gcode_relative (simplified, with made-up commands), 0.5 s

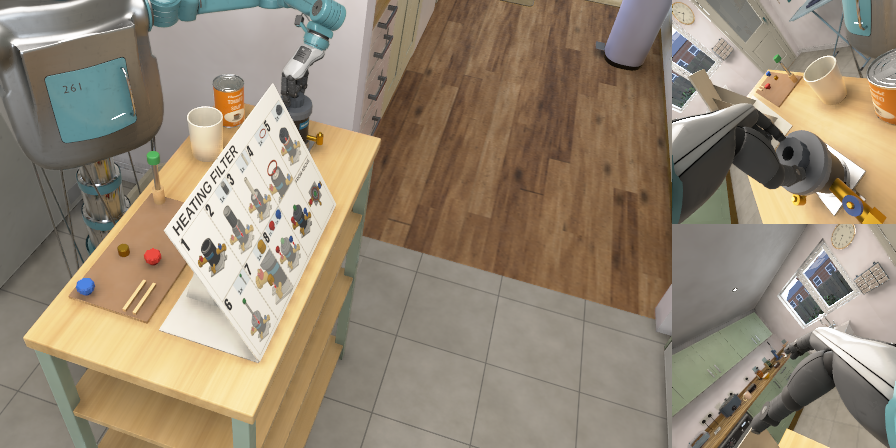R 415 -378 526, 66 75 -6, 75 -65 14, 96, tips 15 -12 123, 21 106 124, 4 106 125. L 382 427 159, 0 0 -100, -37 93 0, 28, tips 17 -16 124, 15 -73 125, 7 -45 63. Base. Camera 1568 -367 1126, -55 45 -70, 57 82 8

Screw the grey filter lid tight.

T2 G91 G1 X-1.9 Y-0.9 Z-0.4 A-0.3 B0.1 C-35.9 S12.5
T2 M100 (thumb) -1.1 -0.2 0.0
